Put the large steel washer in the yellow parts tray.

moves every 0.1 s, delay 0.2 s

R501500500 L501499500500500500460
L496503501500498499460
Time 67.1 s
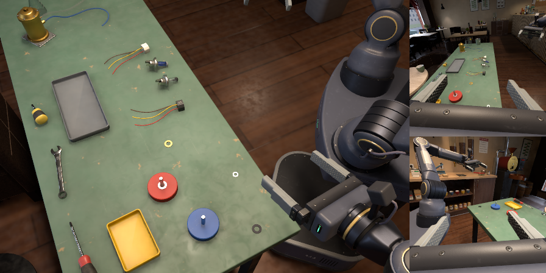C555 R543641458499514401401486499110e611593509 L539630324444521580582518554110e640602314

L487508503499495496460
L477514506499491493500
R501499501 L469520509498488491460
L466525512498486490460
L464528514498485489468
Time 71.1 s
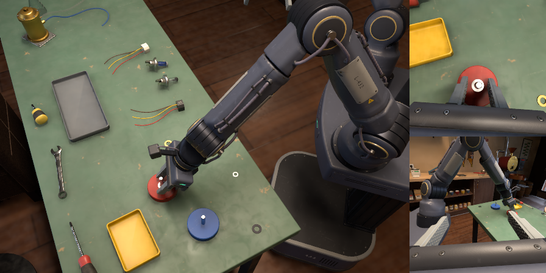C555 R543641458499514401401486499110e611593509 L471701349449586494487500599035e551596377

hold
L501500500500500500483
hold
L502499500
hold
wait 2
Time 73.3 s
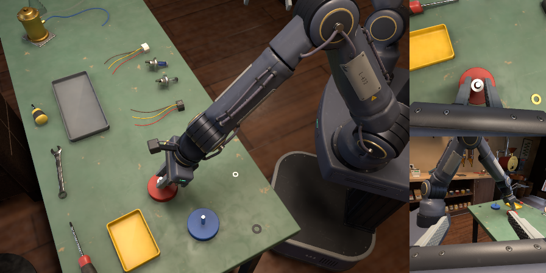C555 R543641458499514401401486499110e611593509 L472693350449586494488500599023e556592381

L495465488
L489469473
L483477460500500501500
L480491451
L479505450500500502500
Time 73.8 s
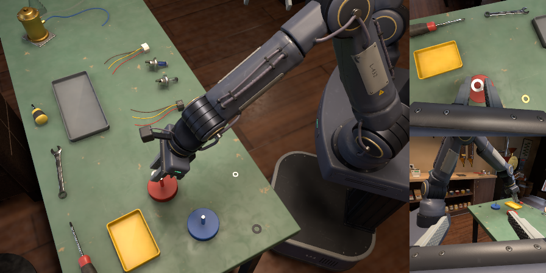C555 R543641458499514401401486499110e611593509 L468676340448585494488500599023e558591379

L481520453
L484529460499500502500
L489533471
L492532481
L496526490500500501500
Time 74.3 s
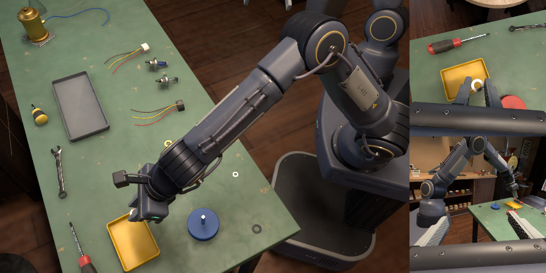C555 R543641458499514401401486499110e611593509 L459685318447585493488500599023e545601364

L498520494
L500510497500500501500
hold
hold
hold
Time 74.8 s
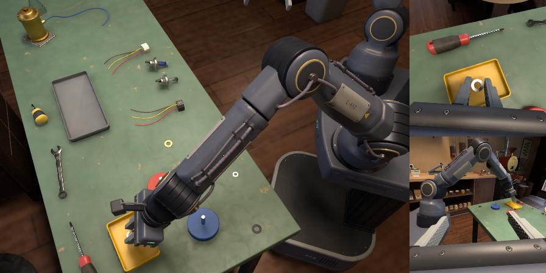C555 R543641458499514401401486499110e611593509 L457695314446584493488500599023e541605360

hold
hold
L500508500
L499516500
L499520500
L499517500
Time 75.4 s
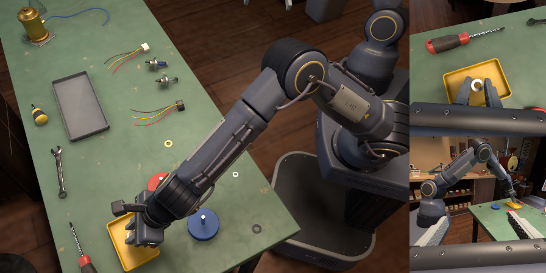C555 R543641458499514401401486499110e611593509 L457699314446584493488500599023e540607359

L500512500
L501507500
hold
L501500500
hold
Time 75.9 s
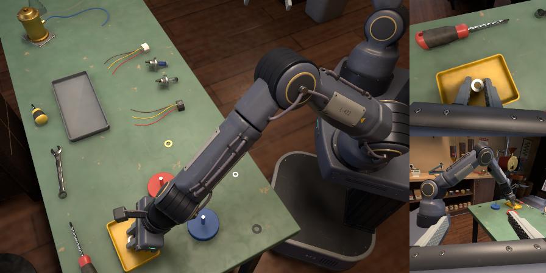C555 R543641458499514401401486499110e611593509 L456705314446584493488500599023e538610358

hold
L501499500500500500515
L501499500500500500512
hold
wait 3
L501498500
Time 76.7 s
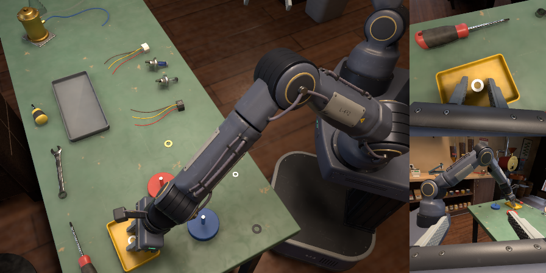C555 R543641458499514401401486499110e611593509 L456705314446584493488500599035e538610358

L502492500
L503484500
L507474501e509487508
L512466502e515481510
L520459502e522473509
L525457502e527471508
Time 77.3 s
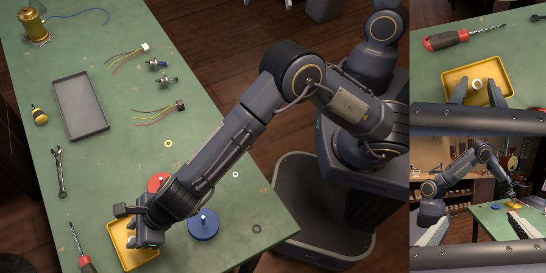C555 R543641458499514401401486499110e611593509 L460693314446584493488500599035e542604360

L524465503
L520475502
L512487501
hold
hold
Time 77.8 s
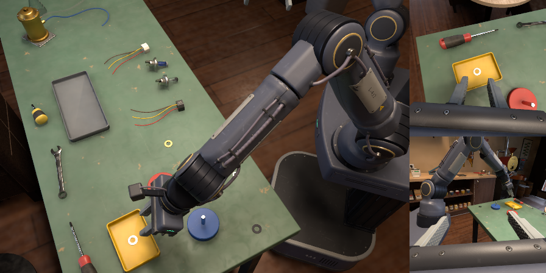C555 R543641458499514401401486499110e611593509 L469680316446584493488500599035e554593363

hold
hold
hold
hold
hold
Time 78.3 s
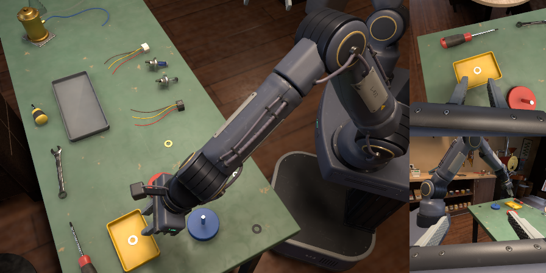C555 R543641458499514401401486499110e611593509 L469680316446584493488500599035e553593363

hold
hold
hold
hold
hold
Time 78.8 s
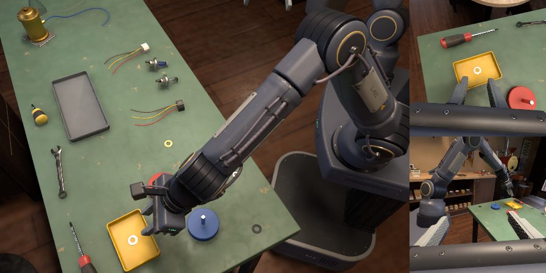C555 R543641458499514401401486499110e611593509 L469680316446584493488500599035e553593363

done
